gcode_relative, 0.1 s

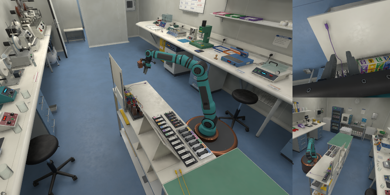R 573 -619 176, 28 3 -96, -11 99 0, 24. Camera 1104 882 981, -28 -76 -59, -94 35 -1

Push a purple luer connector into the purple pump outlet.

G91 G1 X-2.4 Y-8.2 Z-17.3 A-0.6 B5.6 C-0.3 S24.4
